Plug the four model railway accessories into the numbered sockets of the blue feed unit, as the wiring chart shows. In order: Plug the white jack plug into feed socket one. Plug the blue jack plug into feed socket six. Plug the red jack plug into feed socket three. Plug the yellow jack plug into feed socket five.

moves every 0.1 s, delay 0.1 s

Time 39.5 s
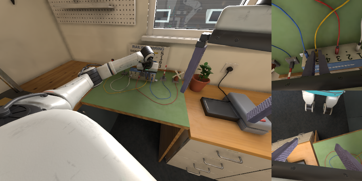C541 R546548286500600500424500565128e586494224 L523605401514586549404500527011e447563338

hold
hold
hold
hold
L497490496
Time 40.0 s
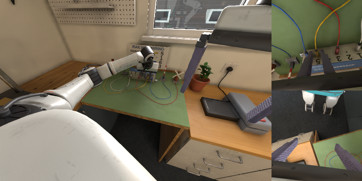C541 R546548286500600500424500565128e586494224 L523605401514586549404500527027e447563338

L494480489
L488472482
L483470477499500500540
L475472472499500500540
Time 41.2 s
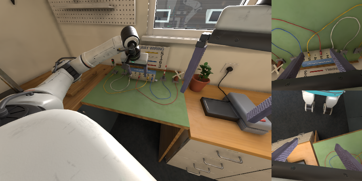C541 R546548286500600500424500565128e586494224 L502582377513586548404500527101e425554336

hold
hold
hold
hold
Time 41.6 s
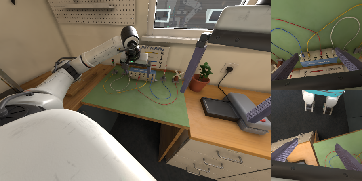C541 R546548286500600500424500565128e586494224 L502582378513586548404500527128e425554336

hold
hold
hold
hold
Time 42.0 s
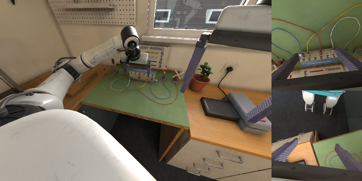C541 R546548286500600500424500565128e586494224 L502582378513587548404500527128e425554336

hold
hold
hold
hold
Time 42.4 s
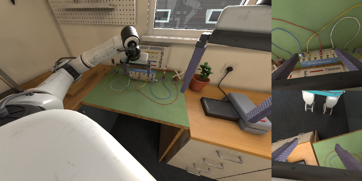C541 R546548286500600500424500565128e586494224 L502582378513587548404500527128e425554336

done
